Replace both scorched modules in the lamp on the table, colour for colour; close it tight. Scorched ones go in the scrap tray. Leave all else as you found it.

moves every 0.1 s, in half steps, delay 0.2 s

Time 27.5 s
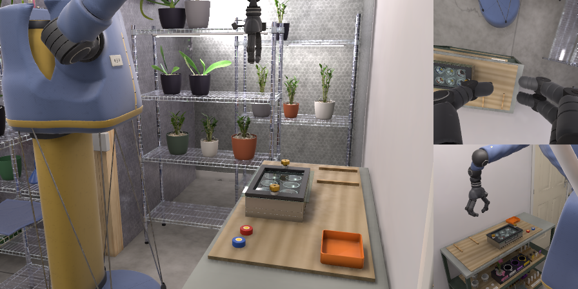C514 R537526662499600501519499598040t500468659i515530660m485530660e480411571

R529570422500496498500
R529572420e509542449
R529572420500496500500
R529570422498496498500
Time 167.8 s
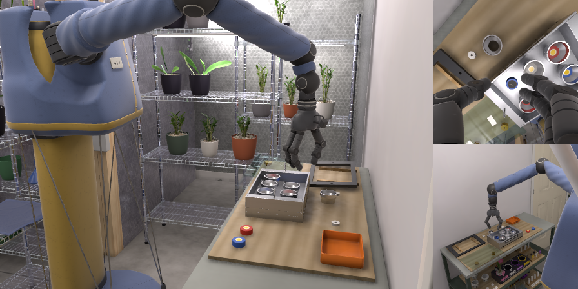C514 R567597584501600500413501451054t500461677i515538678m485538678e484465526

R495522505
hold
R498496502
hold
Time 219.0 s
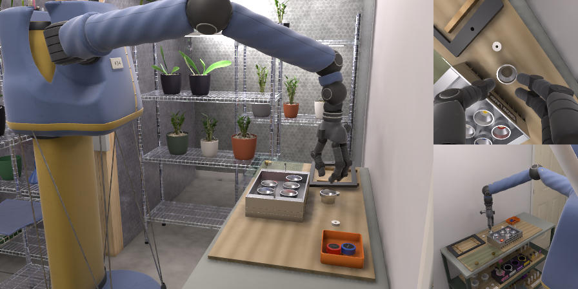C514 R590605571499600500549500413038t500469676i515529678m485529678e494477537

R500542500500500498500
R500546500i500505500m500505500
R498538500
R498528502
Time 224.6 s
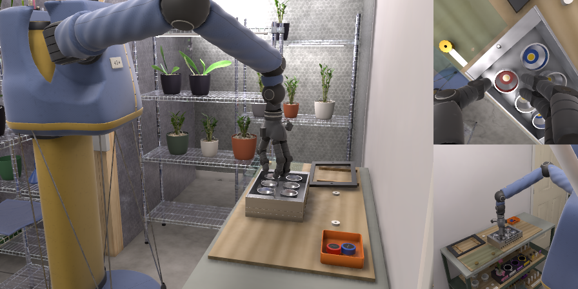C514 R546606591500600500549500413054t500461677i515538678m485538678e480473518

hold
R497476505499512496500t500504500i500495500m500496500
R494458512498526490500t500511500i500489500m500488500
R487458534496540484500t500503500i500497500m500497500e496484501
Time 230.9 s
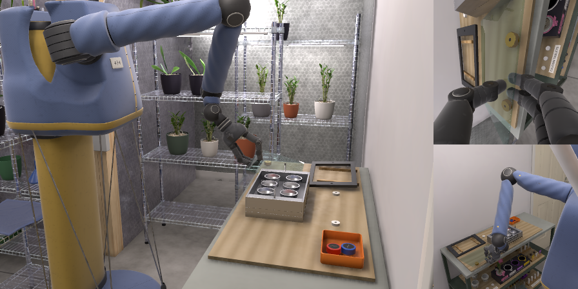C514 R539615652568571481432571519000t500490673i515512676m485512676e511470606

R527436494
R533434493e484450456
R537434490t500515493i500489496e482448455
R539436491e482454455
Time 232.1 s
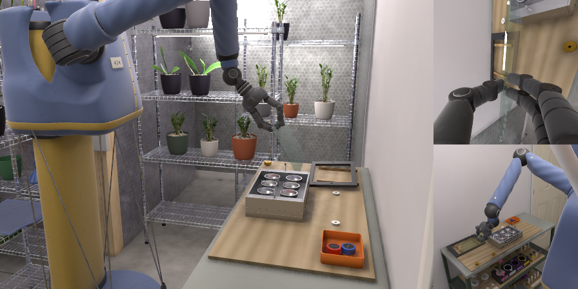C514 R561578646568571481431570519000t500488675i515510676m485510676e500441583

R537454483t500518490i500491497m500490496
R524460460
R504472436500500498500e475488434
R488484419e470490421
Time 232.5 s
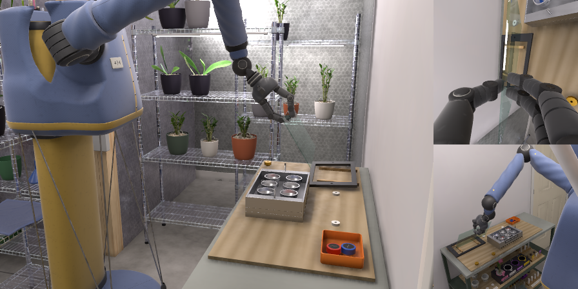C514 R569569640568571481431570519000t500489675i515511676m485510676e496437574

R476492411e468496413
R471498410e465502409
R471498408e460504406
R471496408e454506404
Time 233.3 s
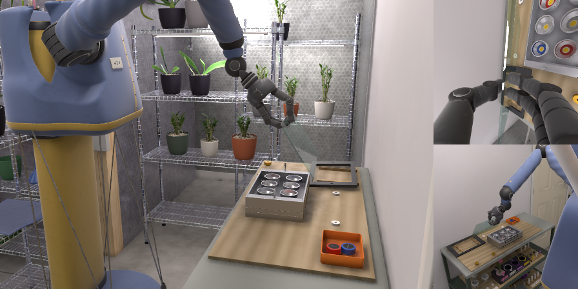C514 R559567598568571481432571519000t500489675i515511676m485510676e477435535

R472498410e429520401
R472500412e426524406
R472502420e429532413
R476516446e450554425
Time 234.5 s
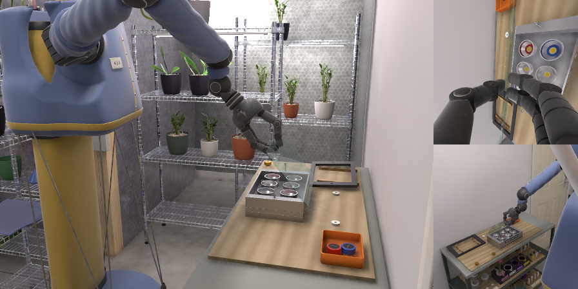C514 R544582572568571481432571519000t500490674i515511676m485511677e456464498

R464532512e502544489
R466534512e498564482
R470532511e496556484
R472526511e498532492
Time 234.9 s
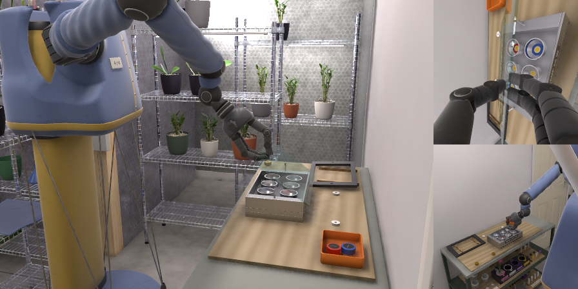C514 R537590575568570481432571519000t500491674i515512677m485511677e458473497

R476518512e499518496
R484508510498500502500e497516495
Rm500488495e492510492
R498496502
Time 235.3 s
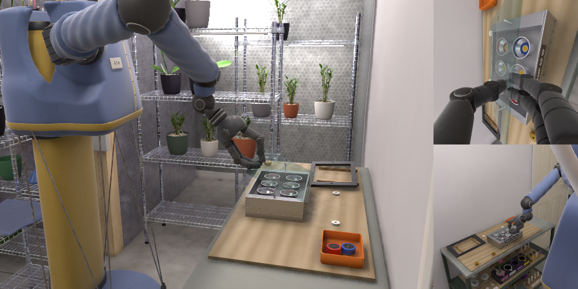C514 R533595576568571481432571519000t500491674i515513677m485512678e459477497

hold
hold
R495500505
R493504506
R493506506
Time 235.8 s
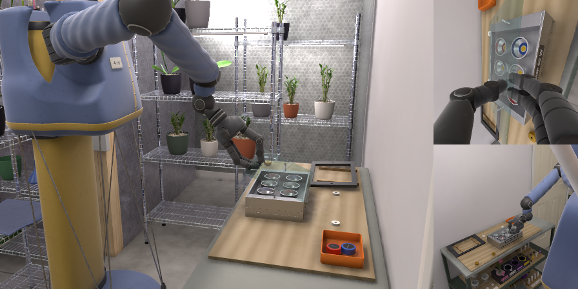C514 R532595576568571481432571519000t500491674i515513677m485512678e460477497

R495506505
R495508505
R497508503
R497506503i500487495e488506490
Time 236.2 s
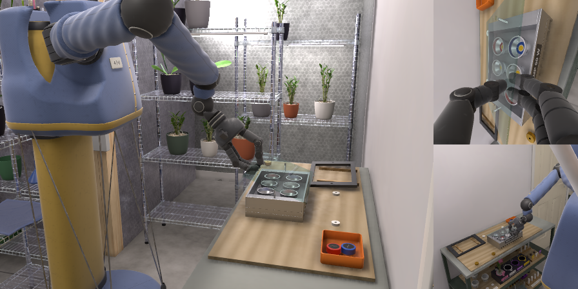C514 R532598576568571481432571519000t500492673i515513677m485513678e460479497

R497506503
R495508505
R495510505
R497510505
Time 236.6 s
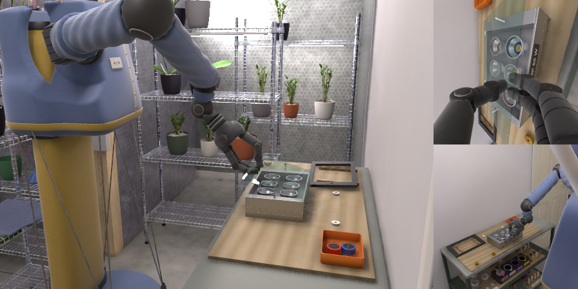C514 R531600576568571481432571519000t500492673i515513678m485513678e461480498

R497510505
hold
R497500503t500515492i500486494m500486494
hold
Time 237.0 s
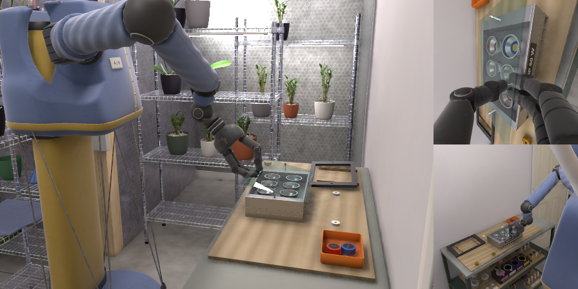C514 R531602576568571481432571519000t500492673i515514678m485513678e461483498

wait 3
R497496505
hold
hold
R495494505t500511494i500489495m500489495
R493496504t500504499i500496499m500496499
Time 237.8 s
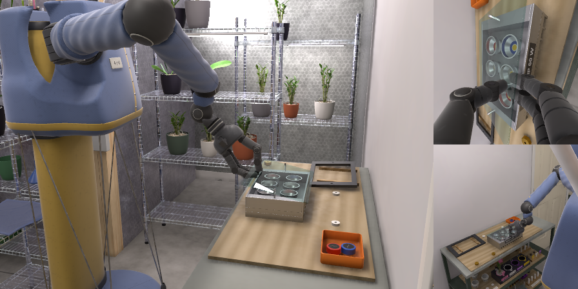C514 R531602576568571481432571519000t500492673i515514678m485513678e461483497

R491504504t500499500i500501500m500501500
R489512505t500498500i500502500m500502500
R489514507t500497499i500503499m500503499
R491514506t500497499i500503499m500503499
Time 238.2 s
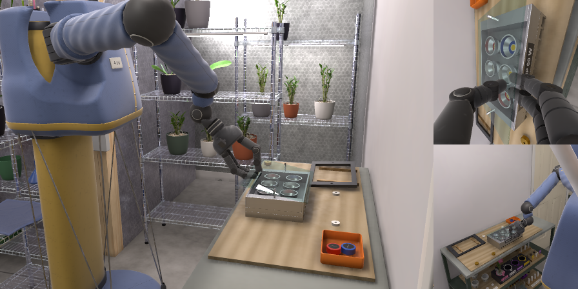C514 R530604577568571481432571519005t500489674i515517679m485516679e461484497

R493514506t500486501i500511499m500512499
R495514505t500486503i500512500m500512500
R495516503t500489503i500512501m500513501
R493518504t500495502m500509501
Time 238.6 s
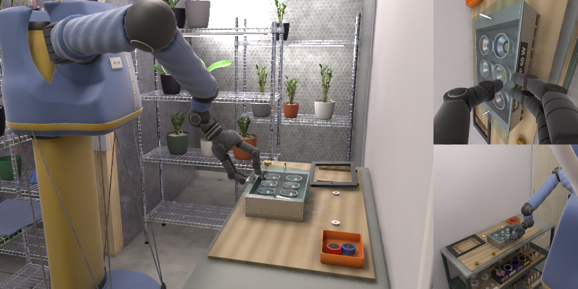C514 R529608577568571481432571519023t500478675i515524677m485523677e462487497

R481512508m500505500e482532486
R468506513t500498500i500498500m500498500e480544482
R460498513t500499500i500496500m500495500e488532490
R460494515e500512502
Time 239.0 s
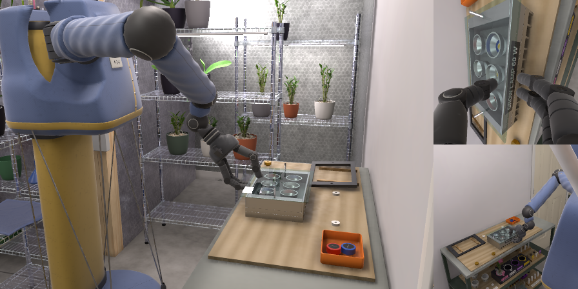C514 R525611578568571481431570519036t500473677i515530678m485532678e461493496

R474492512e503502503
Re496500499
R498500502500500500500e490502490
R498496502e490498490
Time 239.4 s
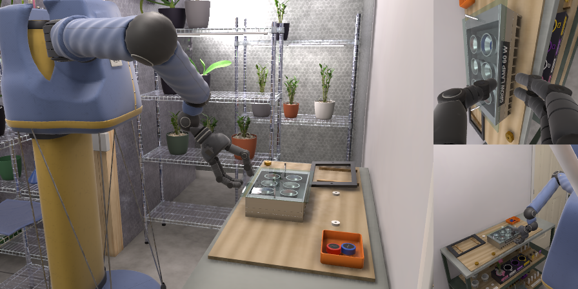C514 R520610580568571481432570519032t500472676i515527678m485527678e462495497

Re490500492
hold
hold
R504496526t500495500i500504500m500504500
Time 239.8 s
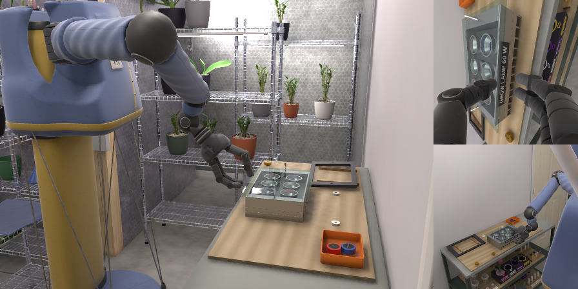C514 R520610579568571481432570519032t500472676i515527678m485527678e462494497

R509494547t500487500i500513500m500512500
R513492565t500480500i500520500m500520500
R515490575t500476500i500525500m500525500
R516490580t500474500i500526500m500527500e594488608
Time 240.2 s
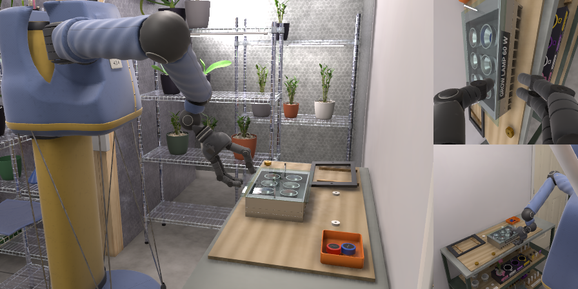C514 R522610588568571482431570519056t500460677i515538678m485538678e474493508

R518490582t500474500i500527500m500527500e590482615
R520488581498502502500t500476500i500527500m500527500e575460614
R524488579501502506500t500472499i500524500m500521500e560434610
R526488578502500510500t500474496i500525495m500525495e540414594
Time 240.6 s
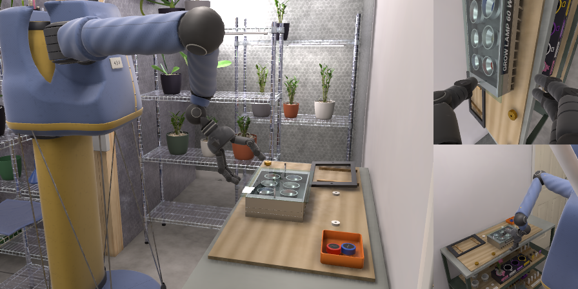C514 R526608604567572481431570520123t500427677i515572679m485573679e494487534

R528488578503500514500t500478492i500523491m500524491e523414575
R533486573504500518500t500486493e510448543
R539484571504500520500t500490494e504478516
R547488563506500519500e498492498
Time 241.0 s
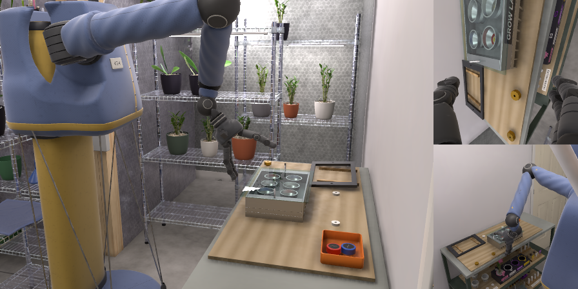C514 R533607621561578483425563521152t500398671i515601672m485601672e501471554

R556490557506500519500t500500499m500501499
R566490547506498519500
R572490537506498519500
R575494522506500517500e499532480
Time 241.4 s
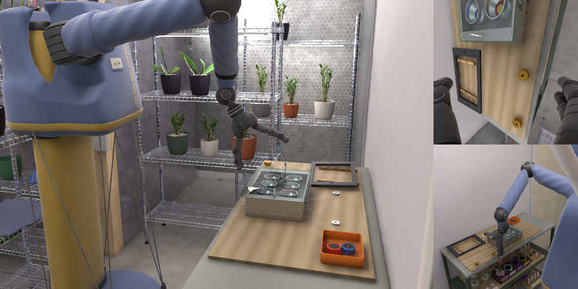C514 R545605633548586486417550523152t500394668i515604670m485604670e502469556

R579494515508500517500
R579498507508500519500
R579496503506500519500
R580498502506500517500
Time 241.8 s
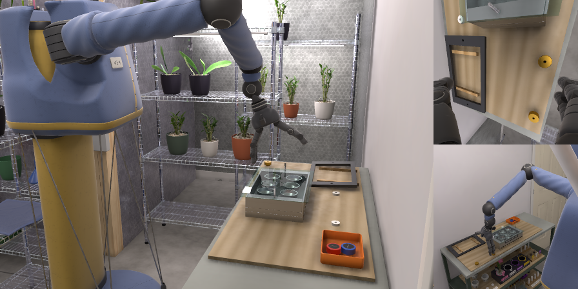C514 R562605637535593490410536525152t500395668i515604670m485604670e502474554

R579500503505500515500e512516526
R580502500505500515500
R582502498505500515500
R579506497504500516500
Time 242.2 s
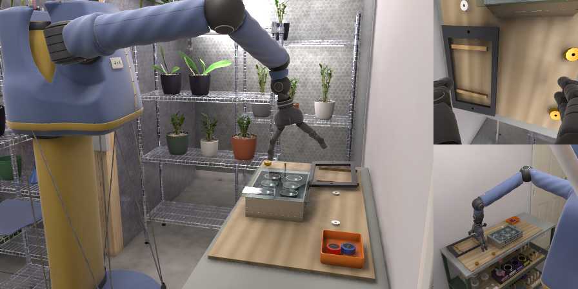C514 R582605637520598495406520526152t500395668i515604670m485604670e505478560

R577508495504500516500
R577510497505500511500
R575512495502502508500
R564512494501500504500
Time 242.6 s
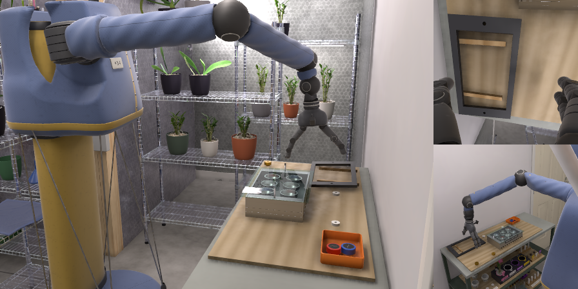C514 R600608636508600498404508527152t500395668i515604670m485604670e510484574

R551510497
R526502498
hold
R498498500
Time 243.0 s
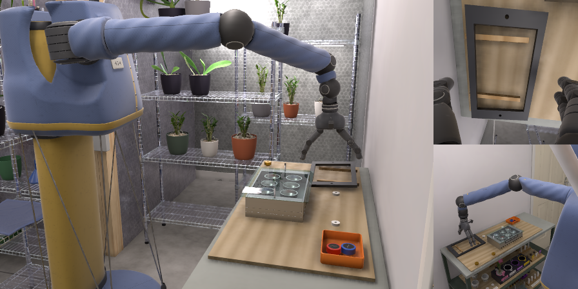C514 R609610635506600499404506526152t500395668i515604670m485604670e512489585

hold
R498502502t500501501i500499501m500499501
R498518502t500502501i500497501m500497501
R500538502498502498500t500501501i500499501m500499501
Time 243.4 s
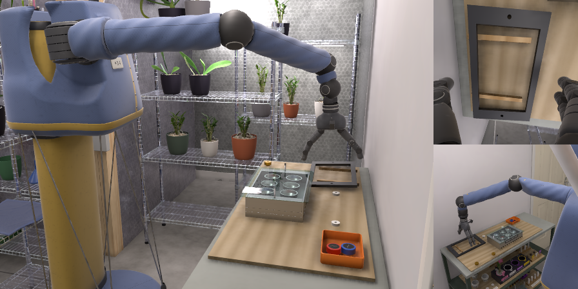C514 R610610634507600498404507527152t500395668i515604670m485604670e512489585

R502550500e505540523
R504550499i500501500e506538525
R502542502
R500530500
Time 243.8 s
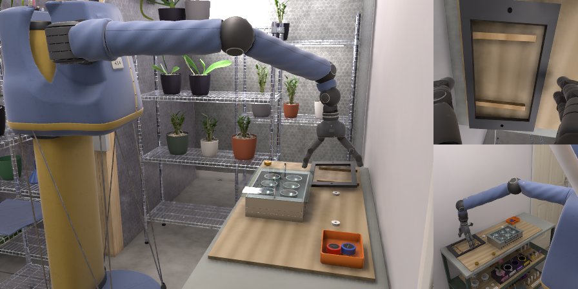C514 R610621634507600498404508527152t500396669i515603671m485603671e513495588

R498516500
hold
Rm500499500
hold
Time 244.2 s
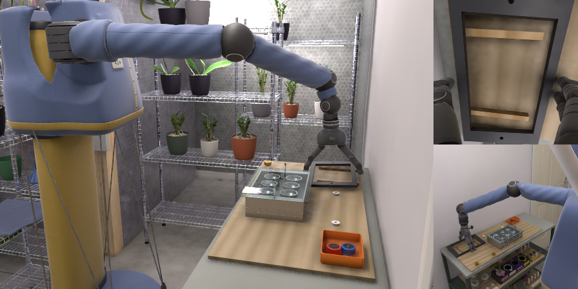C514 R611625634507600498404508527152t500396669i515603671m485603671e513498589

Rt500504503i500494503m500494503
Rt500513507i500486507m500488507
Rt500513507
Rt500505502i500488506m500488506
Rt500500499i500498501m500497501
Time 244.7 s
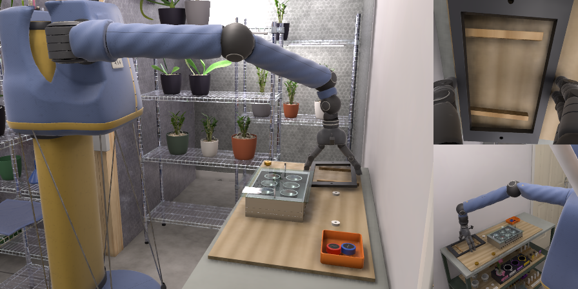C514 R611625634507600498404507527152t500404674i515598674m485598674e513498589

Rt500510504i500491504m500490504
Rt500521508i500483506m500483506
Rt500524508i500479507m500479507
Rt500524508i500478508m500478508
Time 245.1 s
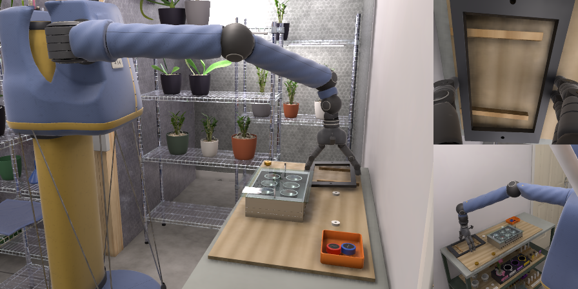C514 R611625634506600498404507527152t500405674i515597674m485597674e513498589

hold
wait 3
R498486502
R498466500
R493440495
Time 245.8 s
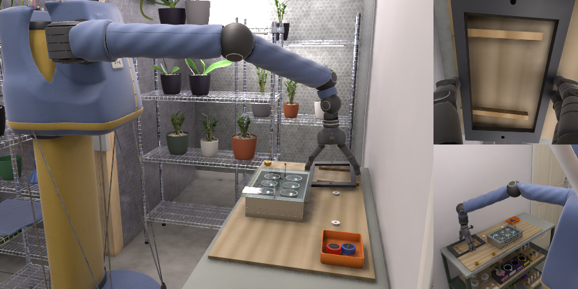C514 R610625634507600498404507527152t500406675i515597674m485597674e513498589

R485418489500500500500
R475406479500500502500
R462412470m500481507
R450432450501500504500
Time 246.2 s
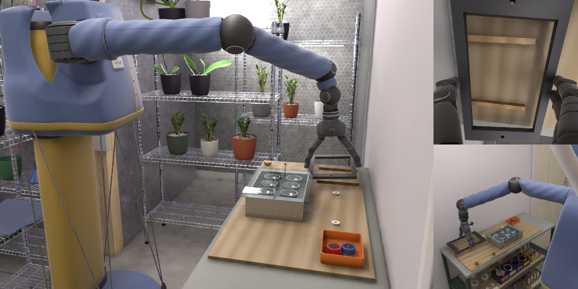C514 R609611632507600498404508527152t500405675i515596675m485596675e511487580

R439452438e473460416
R431474431501500504500e470472414
R428488428501500504500e468488413
R428494428501500504500e464494412
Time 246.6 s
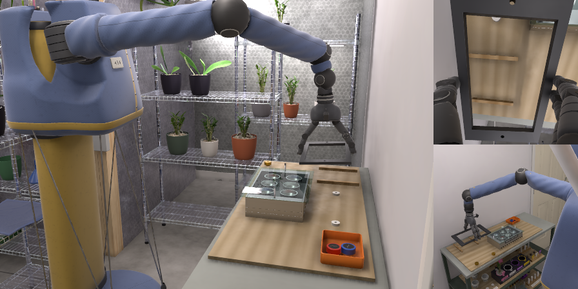C514 R596598618506600498404507527152t500405675i515596675m485596675e505476560

R426496428501500506500e463496418
R428498428e460496421
R428498428501500504500e456494422
R428496428501500504500
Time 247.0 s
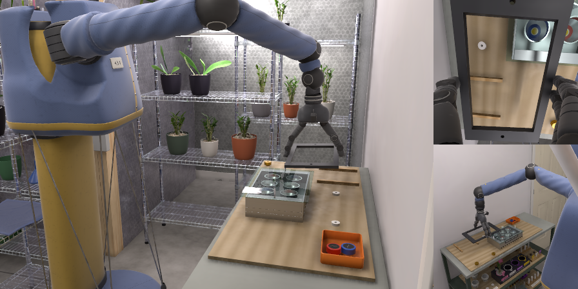C514 R582598604504600499404505527152t500405675i515596675m485596675e495474540

R429496430501500504500
R429498430499500504500
R429496432499500504500
R434496435501500504500
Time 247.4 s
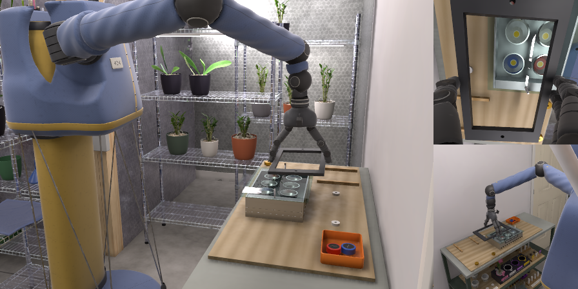C514 R566598588503600499404503527152t500405675i515596675m485596675e483472522

R442498441501500504500e453500447
R455506457
R472512476
R488510490
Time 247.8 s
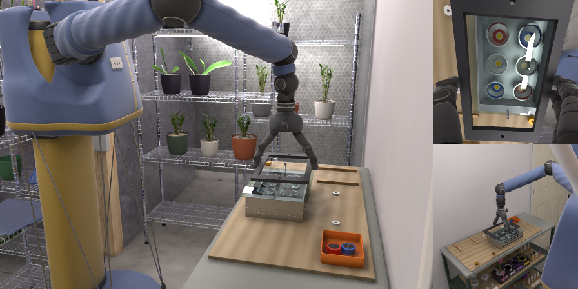C514 R553598573501600500404501527152t500405675i515596675m485596675e472472510

R496500501
hold
hold
R500502502
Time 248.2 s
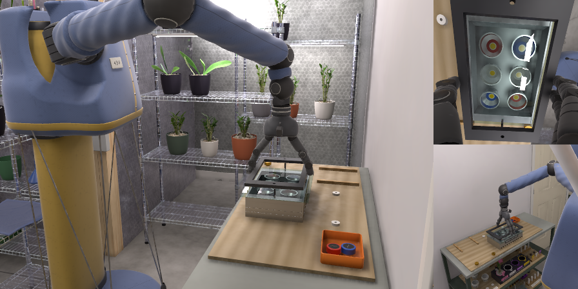C514 R550600571501600500404501527152t500405675i515596675m485596675e471473508

R502510502
R500512502
R500506502
R498500502
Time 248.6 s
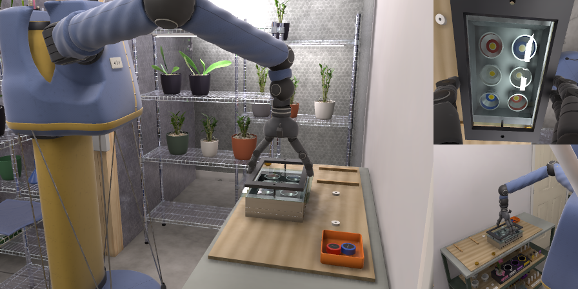C514 R551602571500600500404500527152t500405675i515596675m485596675e472474509

hold
R498496502
hold
Rt500525508m500482506
